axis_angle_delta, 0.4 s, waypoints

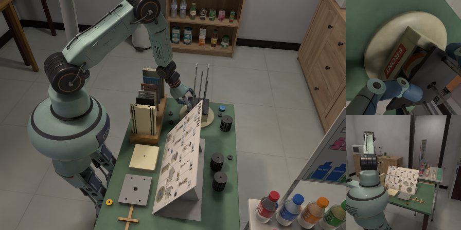R 435 293 76, 46 1 -89, 89 3 46, 89, tips 0 17 123, 64 33 147, -62 31 148. Base. Camera 475 -725 1041, -8 69 -72, 99 14 3

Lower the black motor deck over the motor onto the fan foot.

position: 0.1 0.0 -1.6; rotation: 0.03 -0.99 0.17 1.4; gripper: 7.5; thumb: 0.0 -0.1 0.1; index: -1.1 0.0 0.2; middle: 1.1 0.1 0.1
base: 0.0 0.0 0.0
